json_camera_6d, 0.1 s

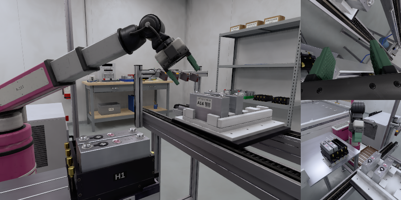R 112 -81 560, 58 81 -6, 80 -58 -16, 64. Camera 1071, 0 -99 -16
{"arm": {"position": [0.112, -0.081, 0.560], "rotation": [0.164, -0.042, 0.986, 0.800, -0.578, -0.158], "gripper": 0.064}}

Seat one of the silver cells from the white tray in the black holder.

{"arm": {"position": [0.128, -0.078, 0.578], "rotation": [0.036, -0.001, 0.999, 0.865, -0.501, -0.032], "gripper": 0.064}}
